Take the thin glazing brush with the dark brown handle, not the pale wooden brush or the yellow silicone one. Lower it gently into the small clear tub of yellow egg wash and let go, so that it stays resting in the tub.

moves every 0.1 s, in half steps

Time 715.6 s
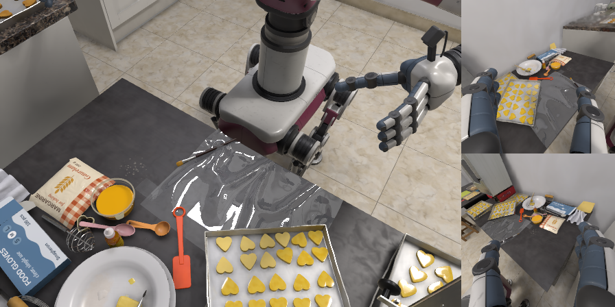C554 R412609445513545412401512491126t500425645i523574647m500574647r477574647e422604571 L557610353409531472478523595126t500576645i523426647m500426647r477426647e663615425

hold
Li500498499r500498499
Li500490495r500490495
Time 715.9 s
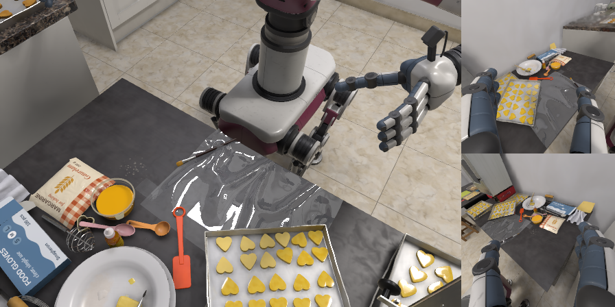C554 R412609445513545412401512491126t500425645i523574647m500574647r477574647e422604571 L557610353409531472478523595126t500576645i523425646m500426647r477425646e663615425

Li500486493r500486493
Li500480489r500480489
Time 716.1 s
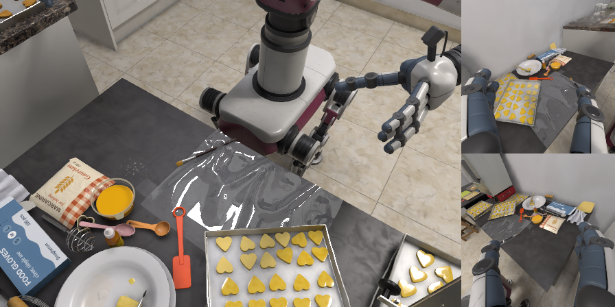C554 R412609445513545412401512491126t500425645i523574647m500574647r477574647e422604571 L557610353409531472478523595126t500576645i523418643m500426647r477418643e663615425

Li500485491r500485491
Li500487491r500487491
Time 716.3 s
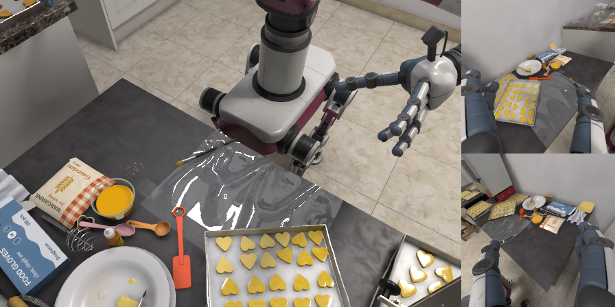C554 R412609445513545412401512491126t500425645i523574647m500574647r477574647e422604571 L557610353409531472478523595126t500576645i523405635m500426647r477405635e663615425

Li500491493r500491493
hold
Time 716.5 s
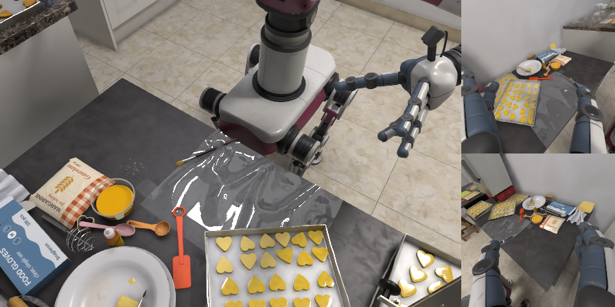C554 R412609445513545412401512491126t500425645i523574647m500574647r477574647e422604571 L557610353409531472478523595126t500576645i523399631m500426647r477399631e663615425

Lt500499500m500501500
L487508498502498499500t500491500m500509500
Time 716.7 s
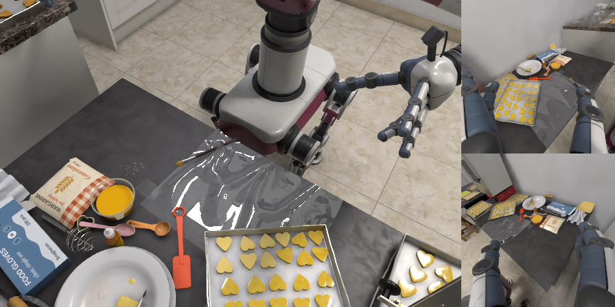C554 R412609445513545412401512491126t500425645i523574647m500574647r477574647e422604571 L557610353409531472478523595126t500575645i523398630m500427647r477398630e663615425

L468522493502496496500t500488500m500512500
L451534489502494493500t500489500m500511500
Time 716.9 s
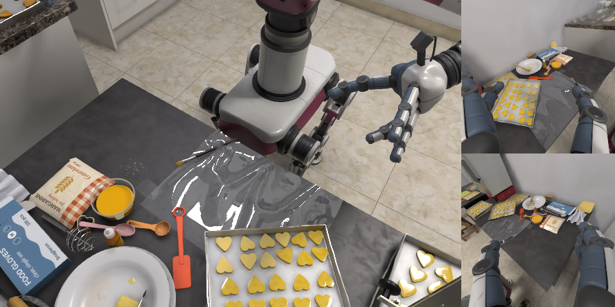C554 R412609445513545412401512491126t500425645i523574647m500574647r477574647e422604571 L554612353410532471477522595117t500568646i523398630m500434647r477398630e663613422

L443540488502494493500t500491499m500511499
L441542490503492495500t500493500m500511500
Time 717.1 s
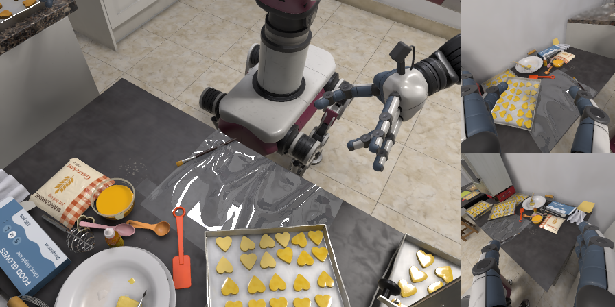C554 R412609445513545412401512491126t500425645i523574647m500574647r477574647e422604571 L548617351412535469476522595105t500563645i523398630m500440647r477398630e662609417

L440544491505492493500t500494500m500511500
L438544495503492492500t500494499m500512499
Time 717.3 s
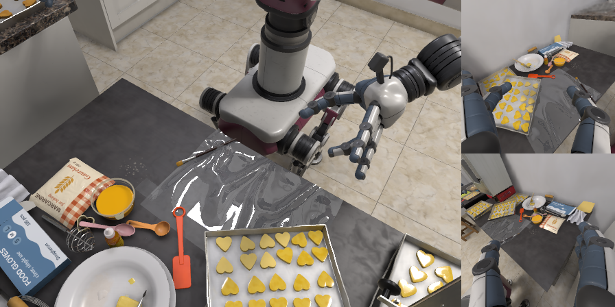C554 R412609445513545412401512491126t500425645i523574647m500574647r477574647e422604571 L540623350414539467473521594092t500558646i523398630m500449647r477398630e661604409

L439544497503492492500t500493500m500512496
L439544499503492492500t500492500m500512491
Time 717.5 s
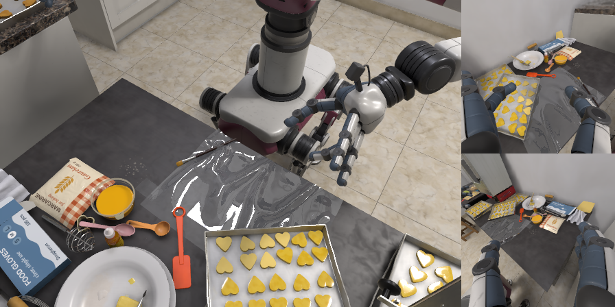C554 R412609445513545412401512491126t500425645i523574647m500574647r477574647e422604571 L533627350416541465471520594080t500555645i523398630m500458644r477398630e657600401

L440544501503492492500t500491500m500514485
L441546505503492492500t500491498m500511488
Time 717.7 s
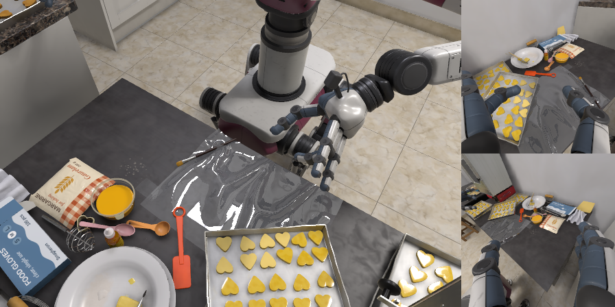C554 R412609445513545412401512491126t500425645i523574647m500574647r477574647e422604571 L528631350418544464470520593069t500551645i523398630m500464638r477398630e653597393

L444546511503490492500t500491495m500509493
L446546517503490492500t500491492m500503498
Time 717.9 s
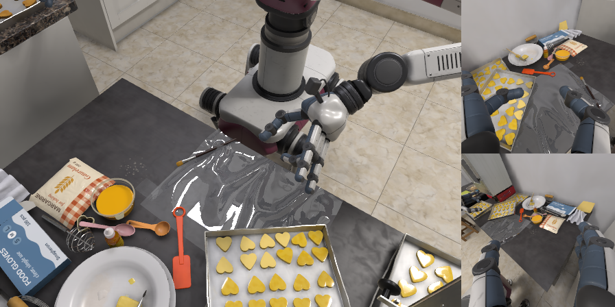C554 R412609445513545412401512491126t500425645i523574647m500574647r477574647e422604571 L521638352421548462467520592055t500544643i523398630m500471631r477398630e646593384

L444546521503492495500t500491489m500503500
L447546527505492493500t500488488m500502500
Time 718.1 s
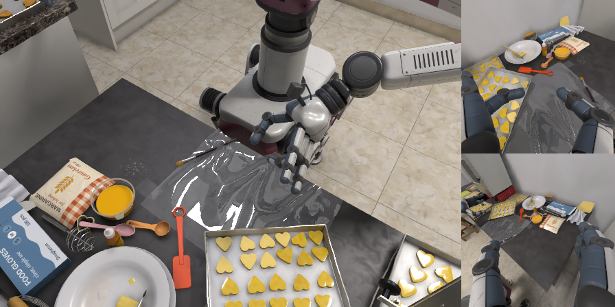C554 R412609445513545412401512491126t500425645i523574647m500574647r477574647e422604571 L517641353422549461466520592050t500539638i523398630m500472631r477398630e638588376

L449544530503490492500t500489491
L453544537503492492500t500495499m500504499
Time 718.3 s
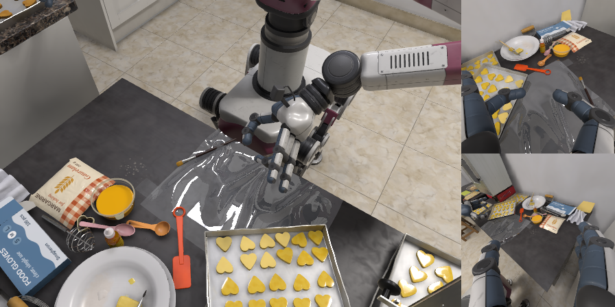C554 R412609445513545412401512491126t500425645i523574647m500574647r477574647e422604571 L510647358426553458463520591040t500531630i523398630m500474631r477398630e628587369

L454544542505492493500t500498503i500502501m500511496r500502501
L457544545505492493500t500502500i500499499m500499500r500499499
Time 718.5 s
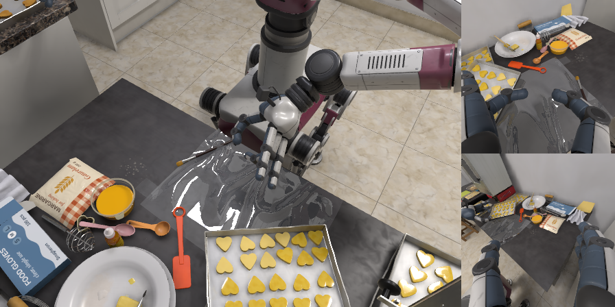C554 R412609445513545412401512491126t500425645i523574647m500574647r477574647e422604571 L505652362428555457461519590034t500530632i523400632m500479629r477400632e618587363

L459544548502492493500t500500498
L463544550502492493500t500499497
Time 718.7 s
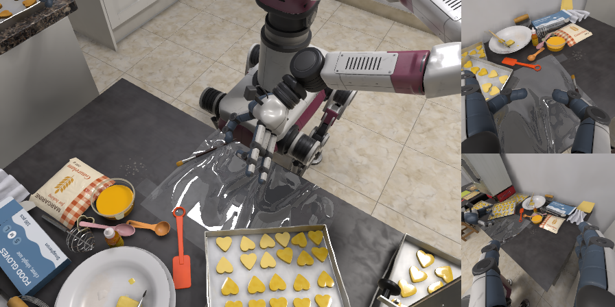C554 R412609445513545412401512491126t500425645i523574647m500574647r477574647e422604571 L502656366431557456459519589037t500531631i523400632m500476630r477400632e607589359

L465542551503494492500t500497498e405534478
L467540554505494493500m500499500
